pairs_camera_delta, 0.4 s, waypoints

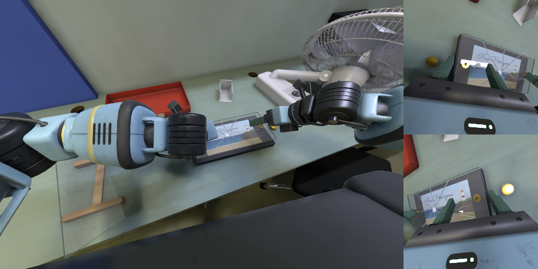R 219 -42 485, -34 12 93, 93 -5 35, 77. L -9 9 449, 8 4 100, 93 -35 -6, 74. Base. Camera 1185, 0 -59 -81

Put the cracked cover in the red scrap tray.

R: position x=-7 y=+6 z=+6 rotation rx=-0.3 ry=-0.1 rz=-0.5 | L: position x=+7 y=+4 z=+7 rotation rx=+0.0 ry=+0.1 rz=+0.0 | base forward=+0 left=+0 turn_left=+0.0
